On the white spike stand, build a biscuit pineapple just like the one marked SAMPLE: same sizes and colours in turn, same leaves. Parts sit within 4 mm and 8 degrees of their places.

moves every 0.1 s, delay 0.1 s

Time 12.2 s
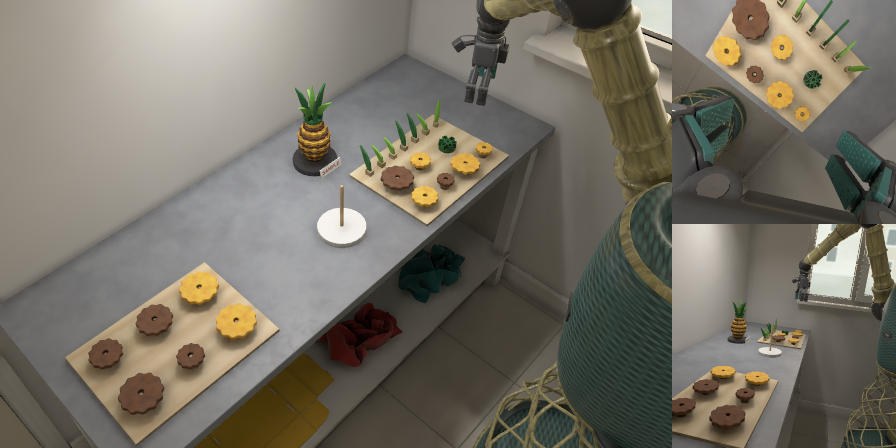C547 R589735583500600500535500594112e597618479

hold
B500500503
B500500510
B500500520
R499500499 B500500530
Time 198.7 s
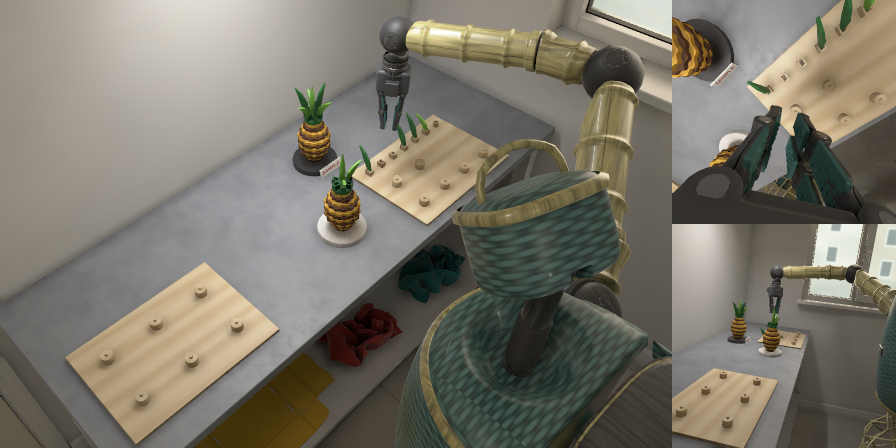C547 R534754578498600492599501487018e637685521

R523515545500478500500e489513508
R522514545500478499500e486512508
R522514544500479499500e483512509
R521514544500479499500e481514509
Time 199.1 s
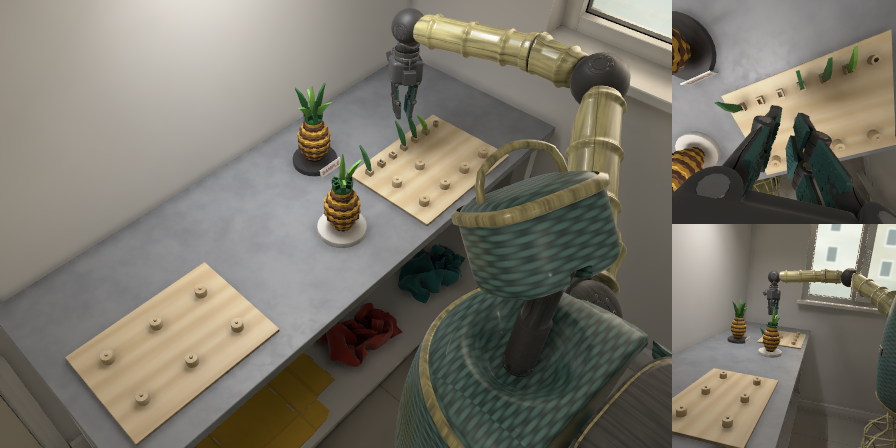C547 R544760598501599490598501519018e632691524

R522515544500478499500
R521519542500478499500
R518523539500478499500
R514528530500480499500
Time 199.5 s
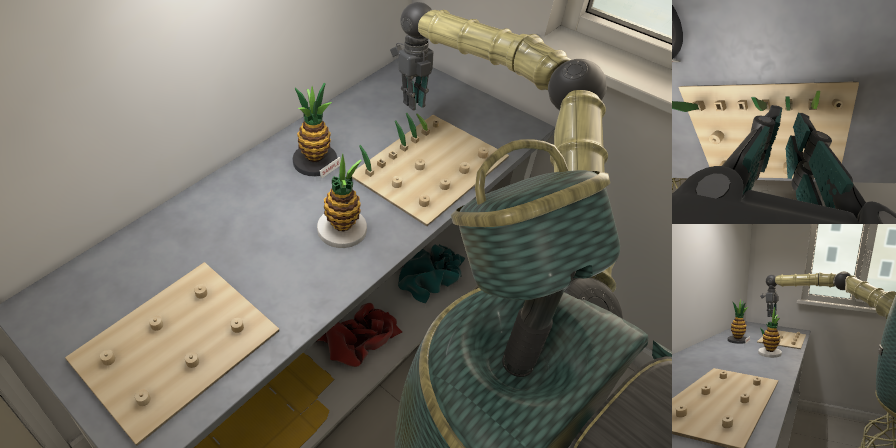C547 R554767617505599488587501550018e623697528

R510531521501483499500
R505526511501488499500
R501518503501493499500e497511503
R499508500
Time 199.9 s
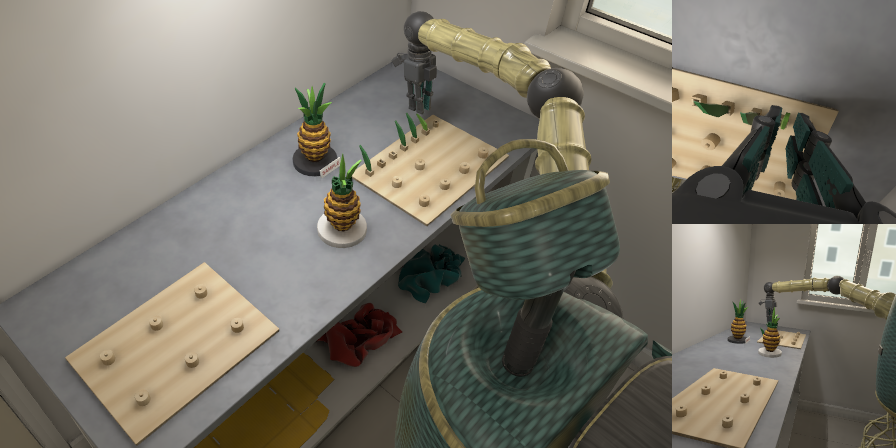C547 R559779627509599489572501570018e615704531

R499502499501499500500
hold
hold
R500504500500500500508
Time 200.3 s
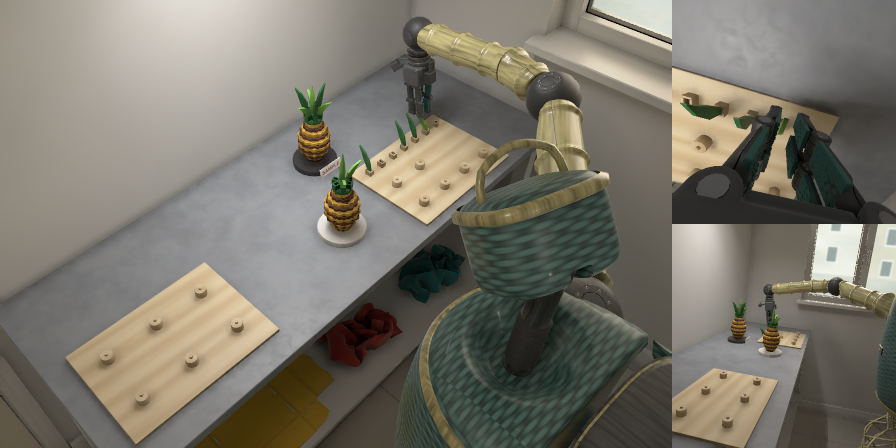C547 R559782627510599490569501572018e615706532

R500510499
R499515499
R499516499
R500514499
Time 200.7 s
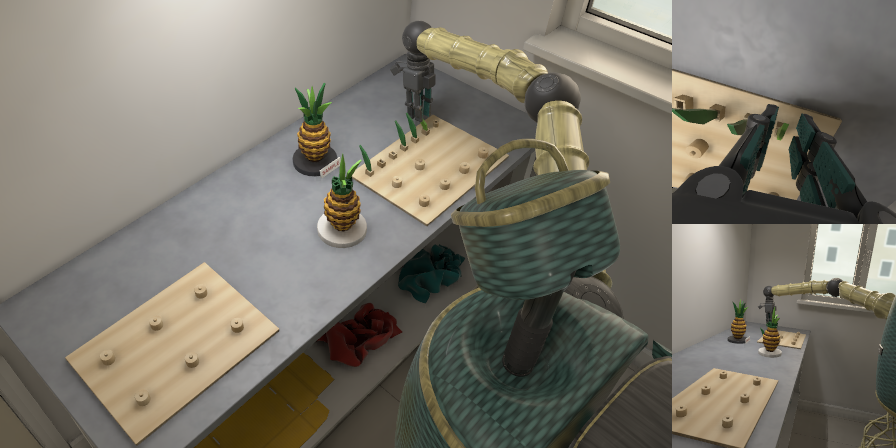C547 R559786627510599490569501572026e615707532

R500511499
hold
hold
hold
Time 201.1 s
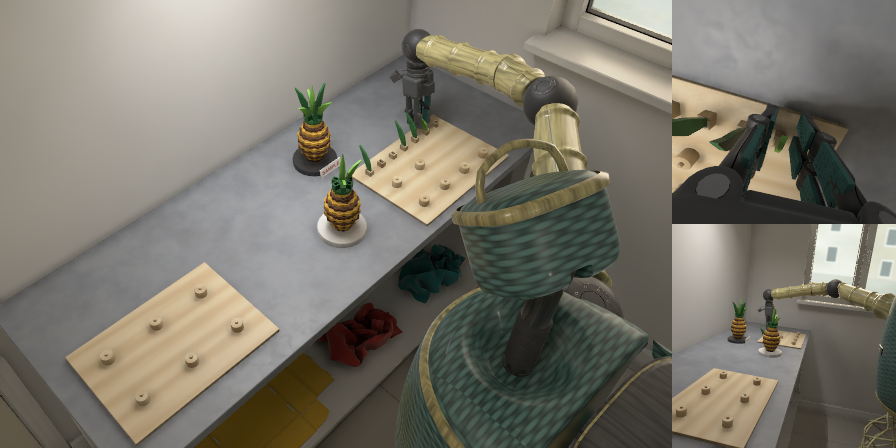C547 R559791627510599490569501572026e614709532

hold
R500500500500500500480
hold
R499499499
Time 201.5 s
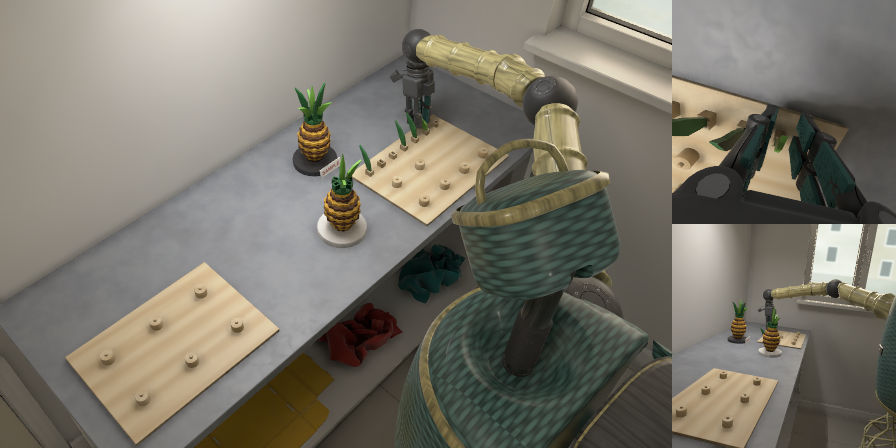C547 R559791627510599490569501572023e614709532

hold
R500497499
R500492500
R500484500
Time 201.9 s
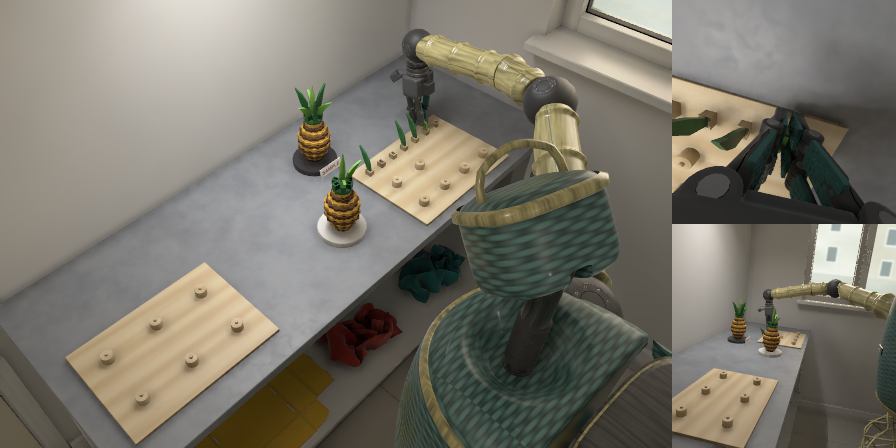C547 R559790627510599490569501572005e614709532

R499474499501499500500
R498466498501498500500e505488497
R496458493501497501500e508484497
R491454487501496501500e511479494
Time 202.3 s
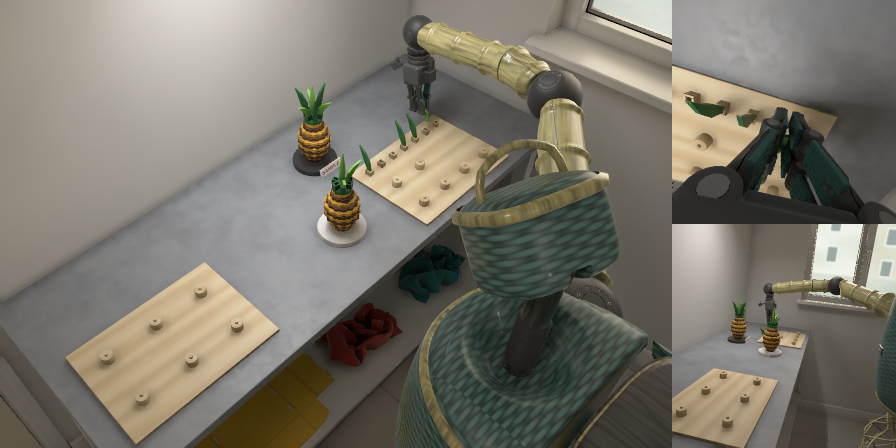C547 R558778626509599491568500573005e616705531

R484457478501496501500e513478493
R476465468501496501500e514480493
R472477462500496501500e514484493
R470485458500496501500e512487494
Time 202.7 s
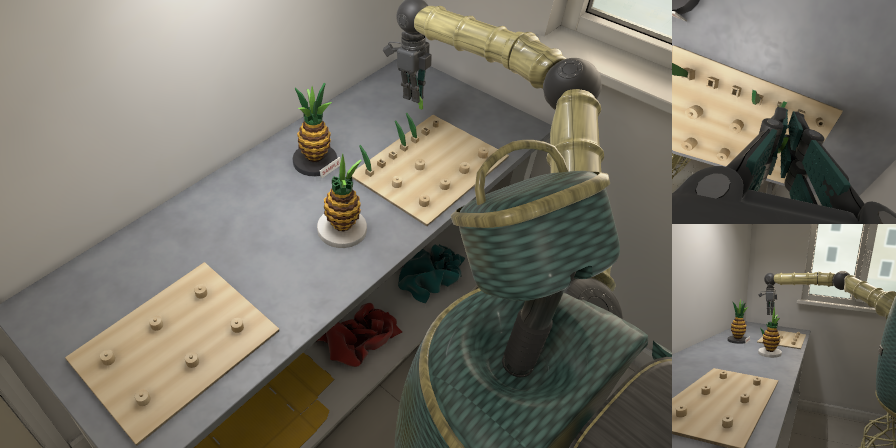C547 R550762616508599494563500577005e622696528

R469489457500496501500e510489494
R469490457500496501500e507491495
R468490457500496502500e504491496
R468491457500497502500e501491497
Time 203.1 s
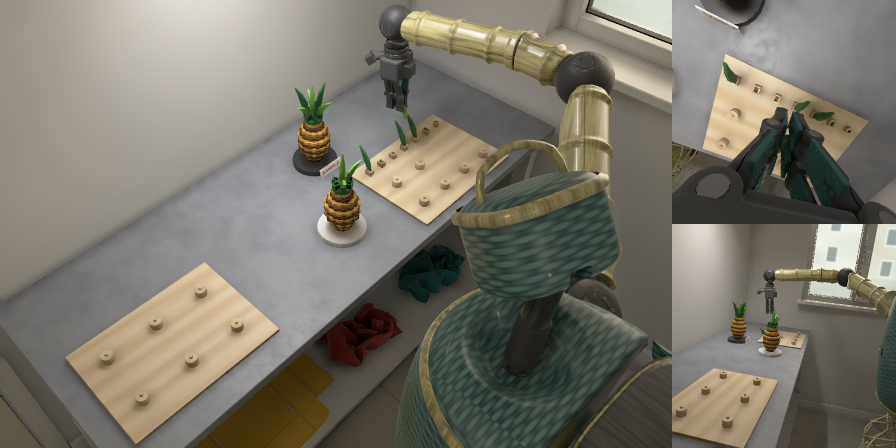C547 R537757598507600496558499581005e626690526

R468491456500497501500e499491497
R467490456500496501500e495490498
R467490456500496502500e493490498
R468491457500496502500e492490498
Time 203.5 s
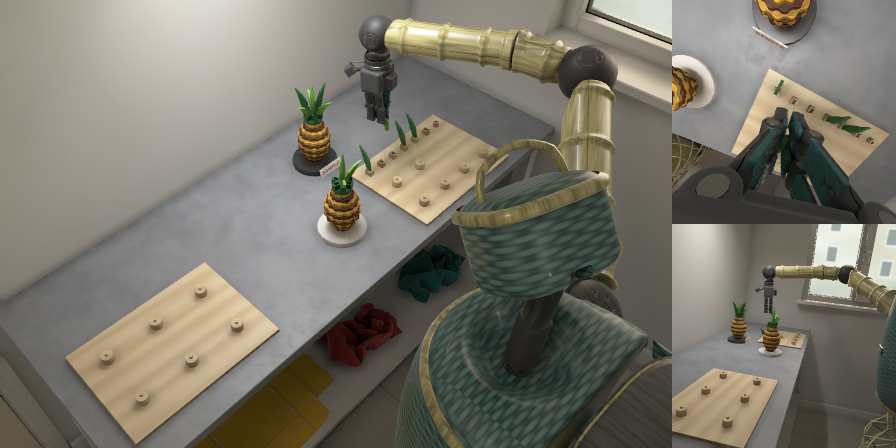C547 R523753579505600497554499584005e626686524

R469491457500496502500e489490498
R468490456500496501500e487490498
R468490457500497501500e485491499
R467490457500497502500
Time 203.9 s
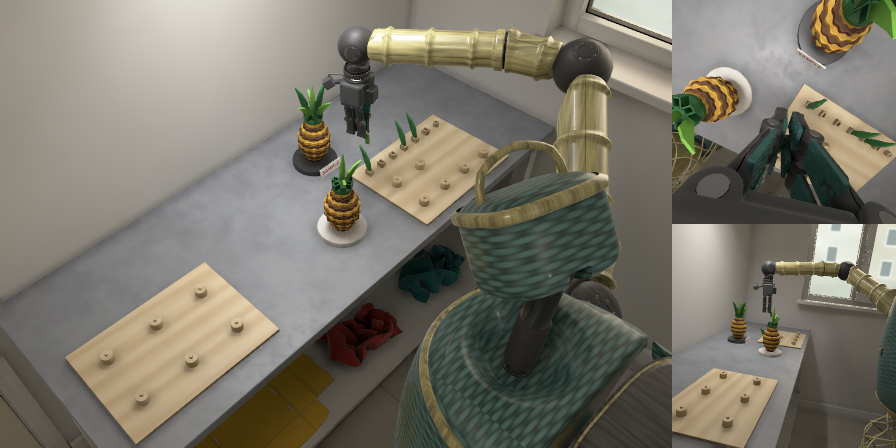C547 R510749560504600499549499587005e622681523

R469491458499496502500
R470491458500496502500e482488497
R471492461500497502500e481491498
R474493465500497501500e481492498
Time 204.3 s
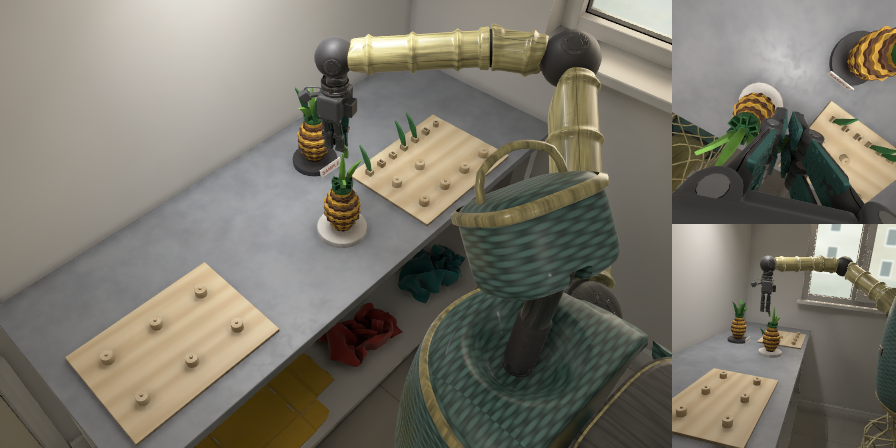C547 R496745542501600500544500590005e614676522

R481496474
R487499482500498501500
R494500491
hold
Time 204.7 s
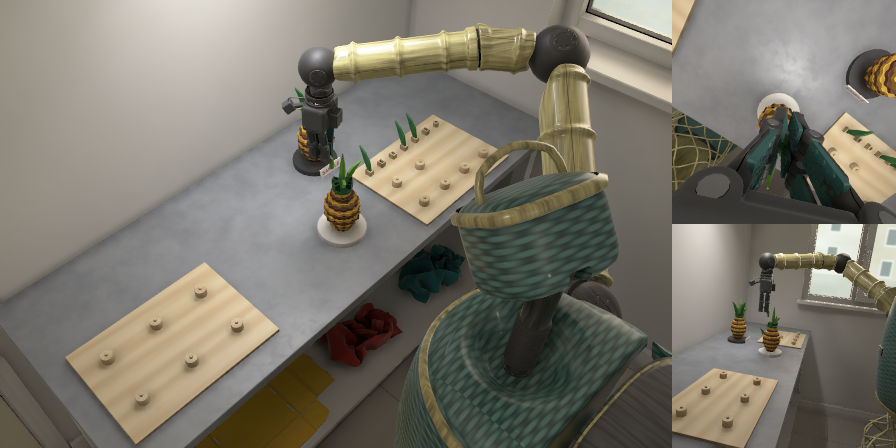C547 R489743532500600500541500591005e607672521

hold
R499500500
R500500500
hold
R501501501
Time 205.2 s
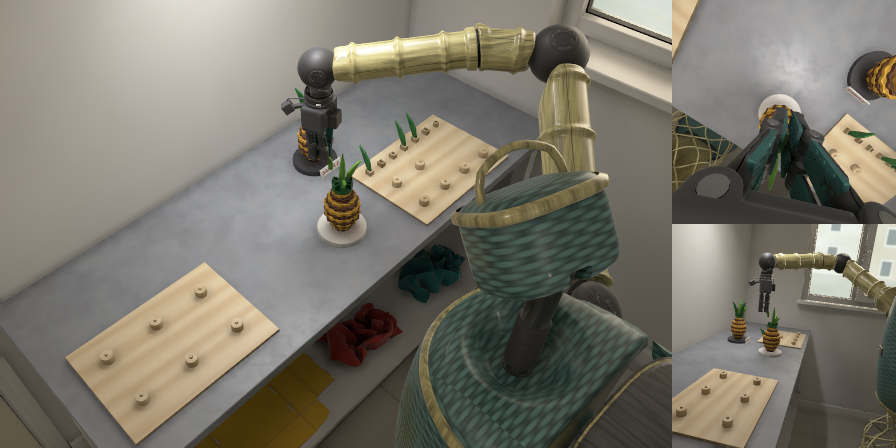C547 R488743532500600500541500591005e607672521

hold
hold
hold
R504505498
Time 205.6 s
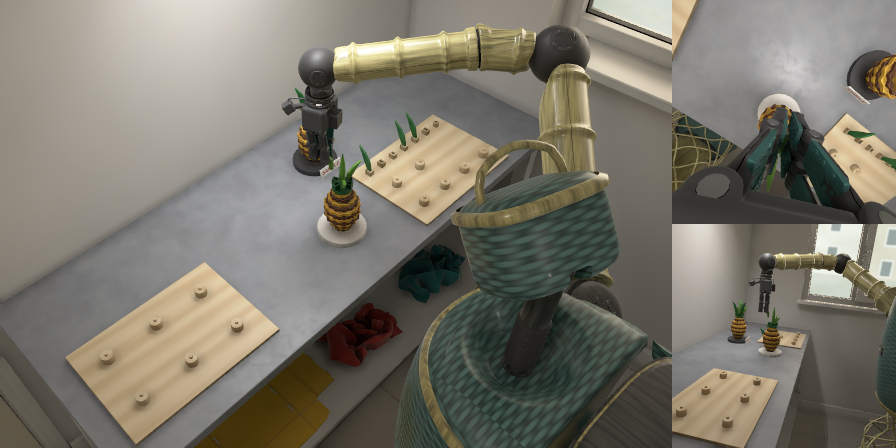C547 R489744532500600500541500591005e607672521

R508510498500501499500
R507513499
R504513499500500499500
R501511498e500506503
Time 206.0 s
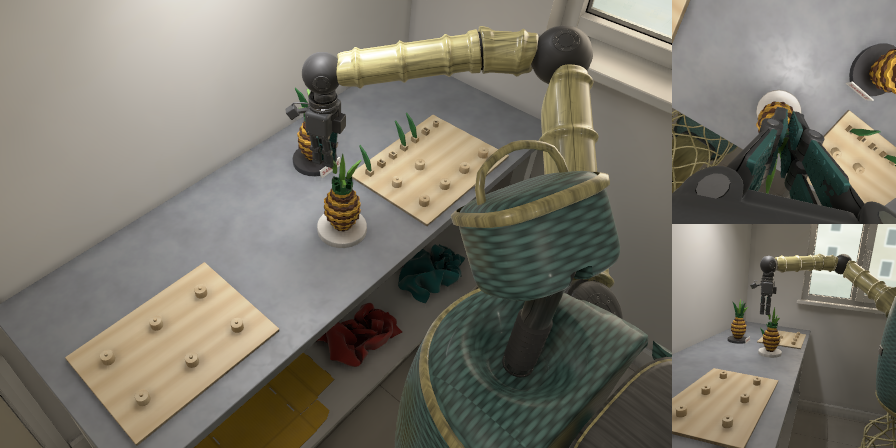C547 R491748532500600500542500591005e609673521

R500508499
R500508500
R500509500
R500507499
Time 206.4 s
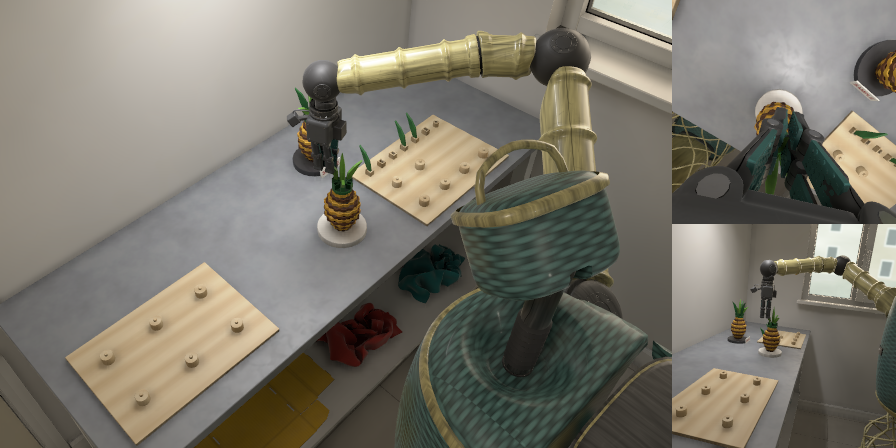C547 R491752532501600500541500591005e609675522

hold
hold
hold
hold
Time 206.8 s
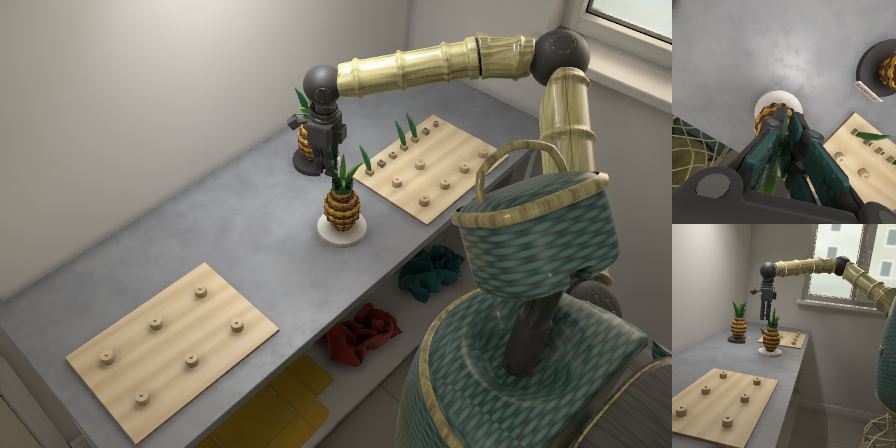C547 R491754532501600500541500591005e609676523

R500500500500500500512
hold
hold
hold
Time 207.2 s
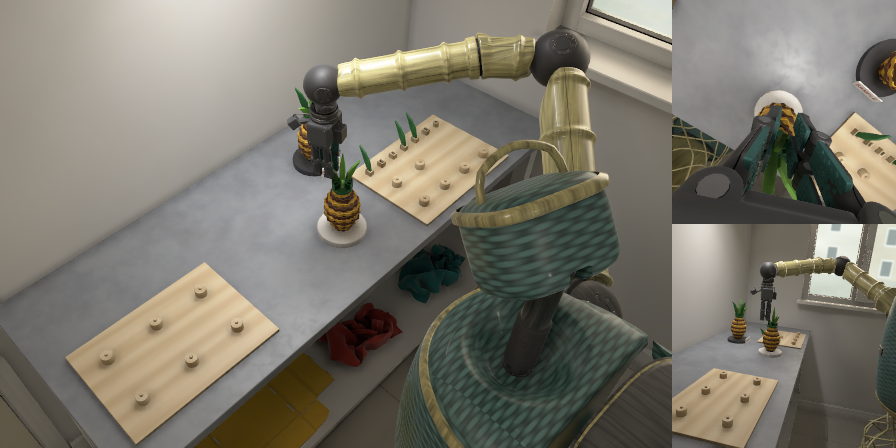C547 R492754532501600500541500591018e609676523

R499498499
R499492499
R500484500
R501474502500501499500e503492496
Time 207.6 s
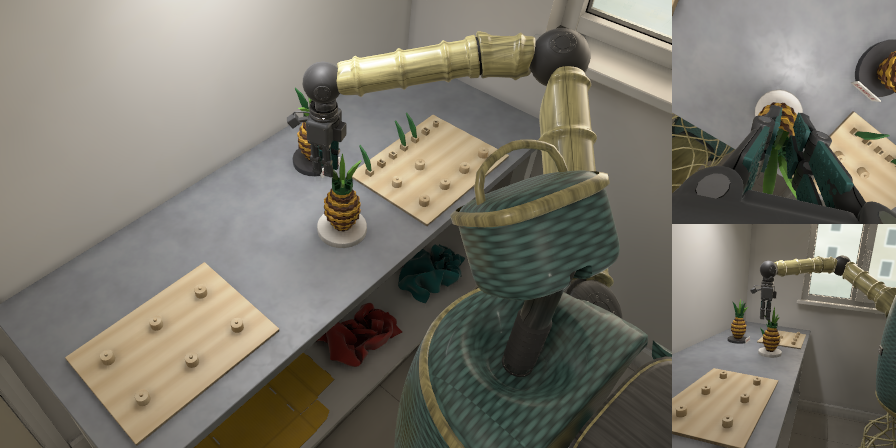C547 R491752532501600500541500591018e609675522

R503469507500503499500e503493496
R508485520499506498500e505499499
R515507534498507498500e506508504
R518521541498507498500e506514506
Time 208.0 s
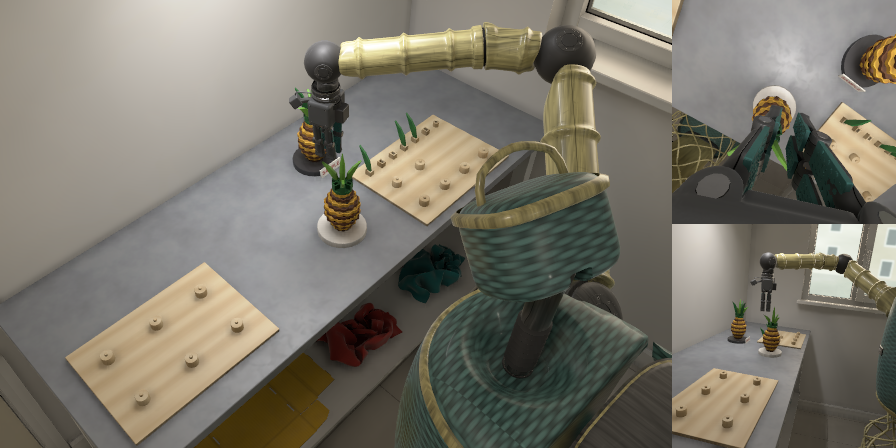C547 R494743538503600499547500588018e610673521

R518524540499507497500e504515506
R517523539499507497500e503514506
R517522539499507498500e502514506
R518523540499507498500e501515506
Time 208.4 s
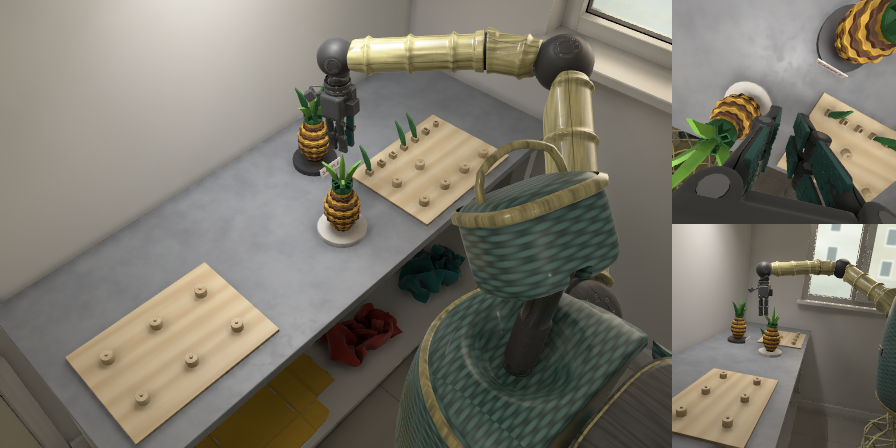C547 R502753555506600495556501583018e612679524

R518524540499507498500e500515506
R516524538499506498500e498514505
R515524536500506498500e496514505
R514524532500506498500e495514505
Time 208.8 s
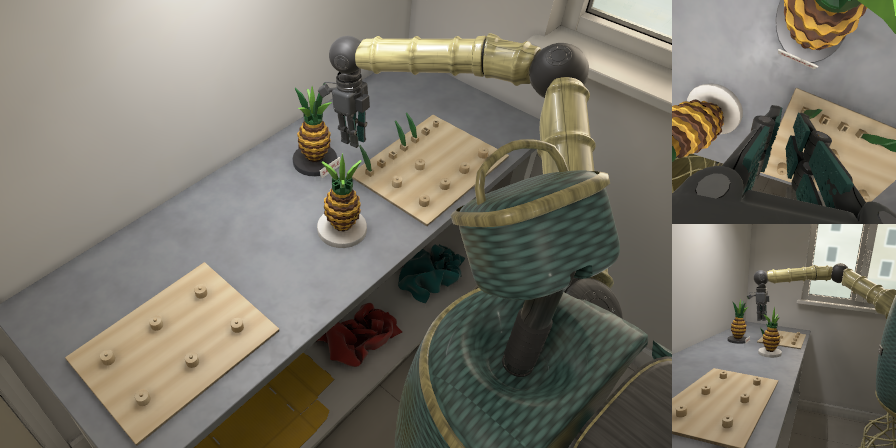C547 R510764573508599492564501577018e612686526

R512523526499505499500
R507519516499504499500
R503514507
R500507501501501500500
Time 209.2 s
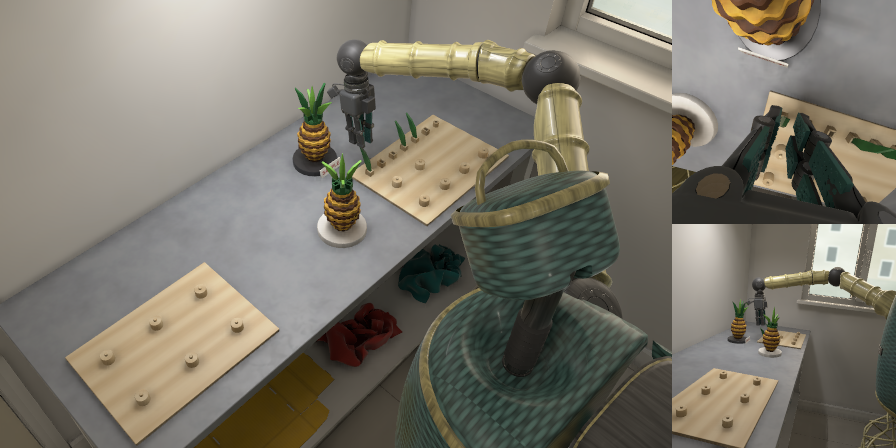C547 R514773583510599489569501572018e610691528

hold
hold
hold
hold
hold
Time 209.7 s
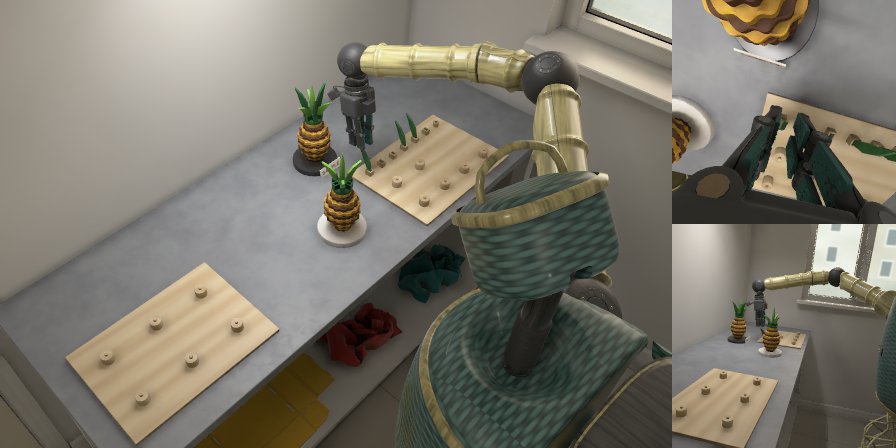C547 R514775583509599490570501572018e610692529

R499498499
hold
hold
hold
R500506500500499499508
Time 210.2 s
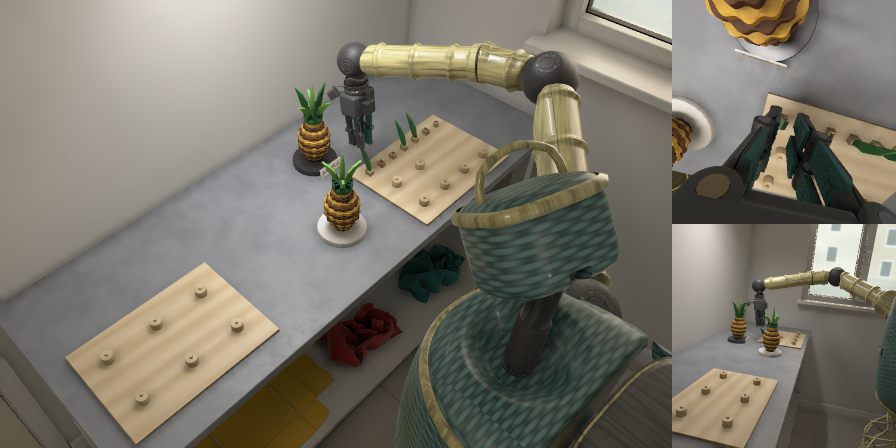C547 R514774583509599490570501572018e610692528

R501514500
R500520500
R500521500e500511503
R500518499
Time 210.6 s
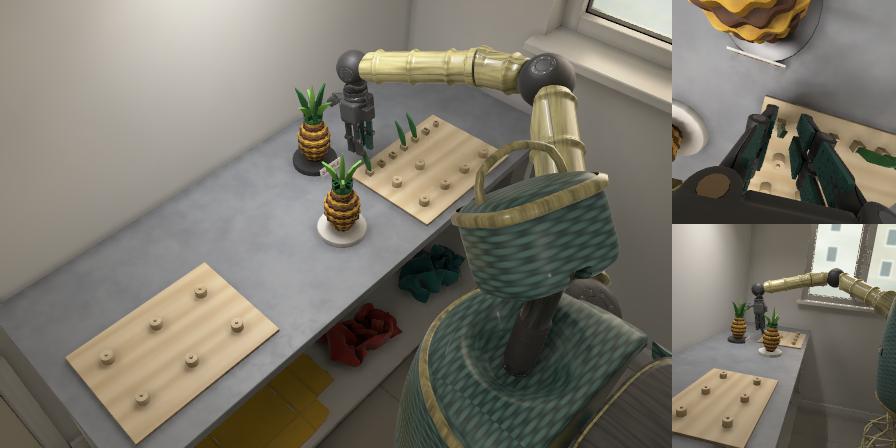C547 R514781583510599490569500572026e608693529

R500515499
R500507499
hold
hold
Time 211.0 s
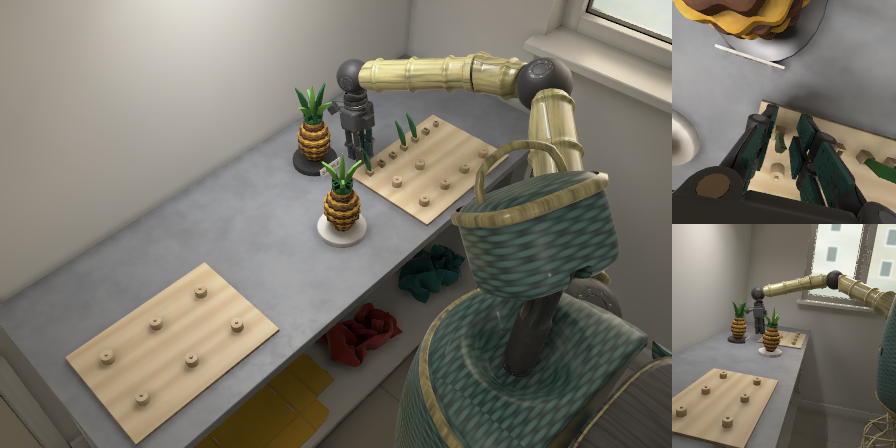C547 R514786583510599490569500572026e608696530

hold
R499500500500500500481
hold
hold
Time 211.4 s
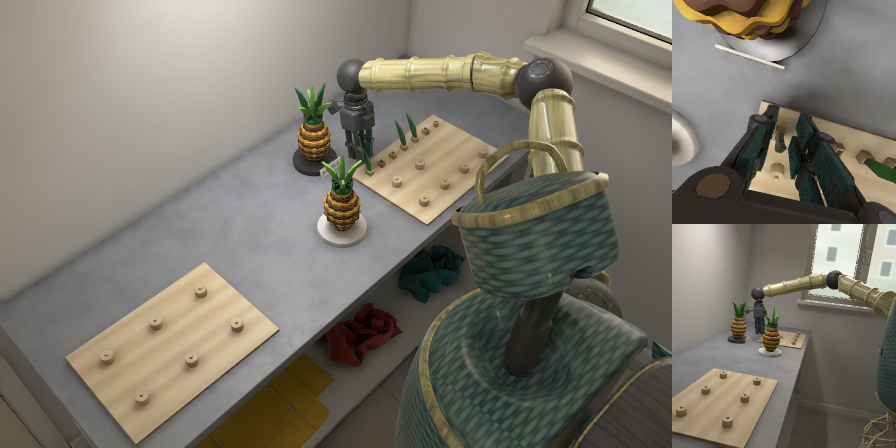C547 R514786583510599490569500572016e608696530

R500499499
R500499499500500500497
hold
R500498499
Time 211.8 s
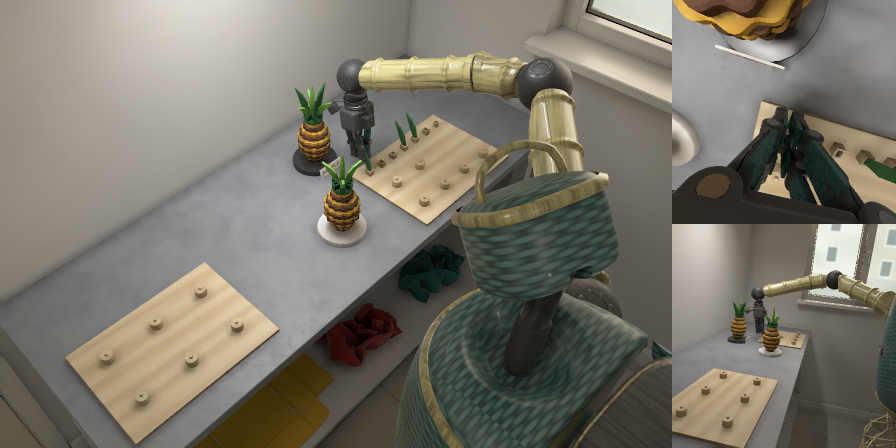C547 R514786583510599490569500572005e608696530

R500492499
R500484499500499500500
R500474499500496500500
R499467499500493500500e506490496
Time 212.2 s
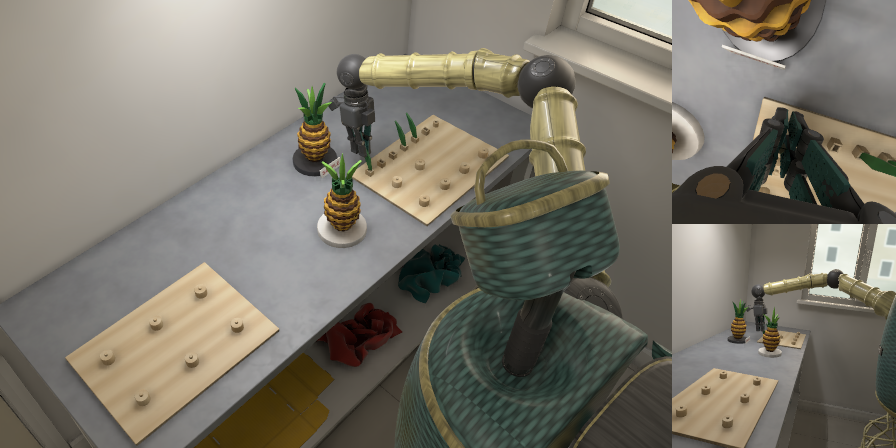C547 R515781583510599490568500573004e608695530

R499458500501490501500e506487496
R499452499501487501500e506483494
R497448493501485501500e505481493
R495449487501484501500e507481492
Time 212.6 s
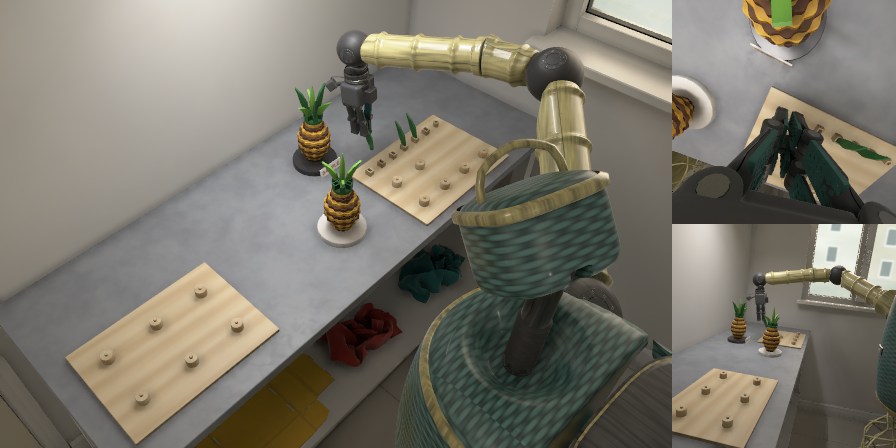C547 R514763583510599493555501584004e611689528

R491453478501483501500e506482492
R488460470501482502500
R486467463500481502500
R484471458500482501500
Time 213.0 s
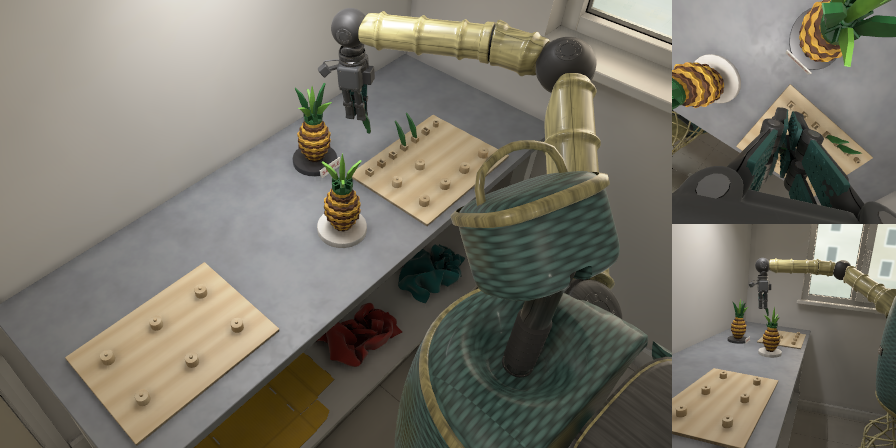C547 R510744572508600497531500595004e614681524

R483474456500483501500e501488495
R482475455500482502500e500490496
R483476456499483502500e499490495
R483476455499483502500e496489495
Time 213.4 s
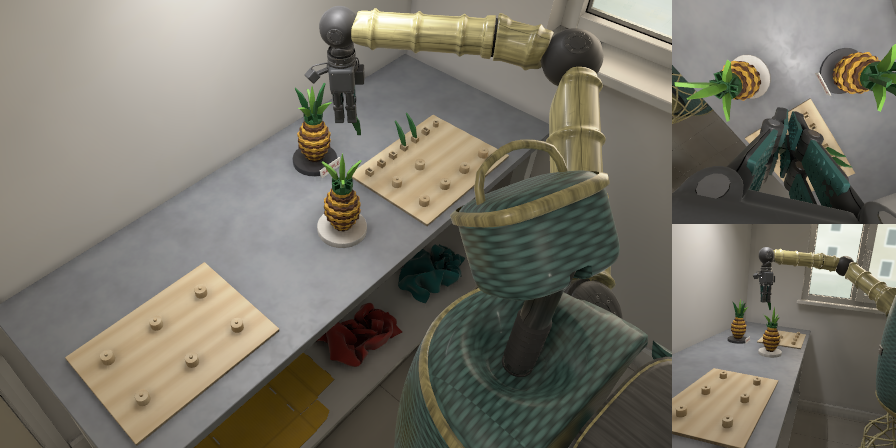C547 R503732553507600500504500600004e615675522

R483476455499483502500e495489495
R483476456499482502500e493488495
R483480455499481502500e491490496
R483486455499481502500e490493497
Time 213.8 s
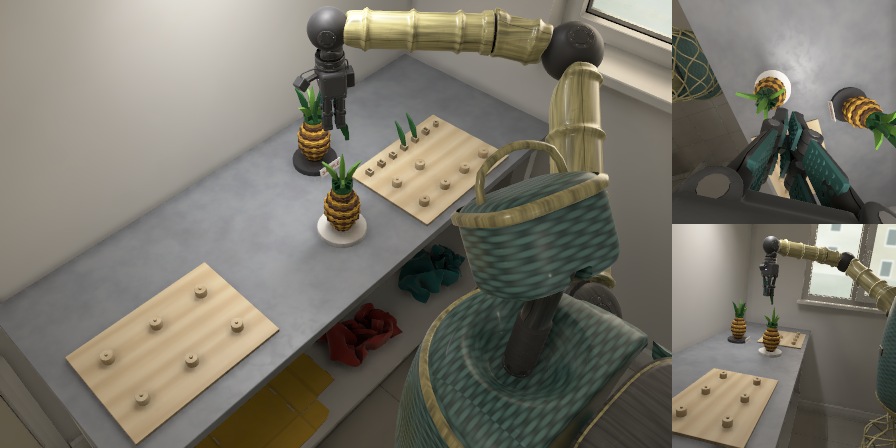C547 R496722534504600501477500597004e613670519

R485505462499481502500e492501501
R488523472498481502500e494509506
R494535484498484501500e497515508
R498539494499489501500e500518509
